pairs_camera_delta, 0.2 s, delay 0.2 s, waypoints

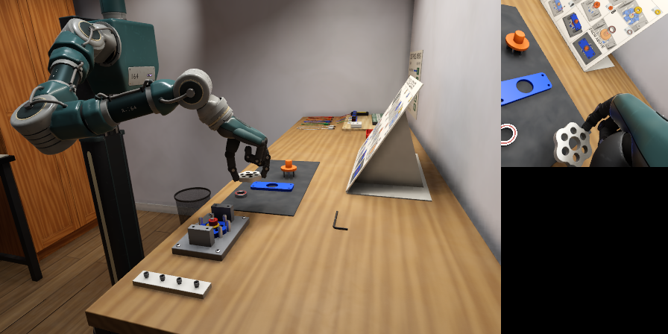R -1 15 718, 6 95 30, 98 -11 15, 31, tips 15 15 124, 15 77 125, 6 45 62, -10 42 56, -22 42 51. Base. Camera 318, -6 -95 -30

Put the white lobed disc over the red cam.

position x=-52 y=+26 z=-73 rotation rx=+1.9 ry=+21.5 rz=+6.4 grip=-14 thumb thumb_x=+2 thumb_y=+15 thumb_z=-2 index index_x=+1 index_y=-15 index_z=-3 middle middle_x=+0 middle_y=+0 middle_z=+0 ring ring_x=+0 ring_y=+0 ring_z=+0 little little_x=+1 little_y=-1 little_z=+1 | base forward=+0 left=-1 turn_left=+0.0
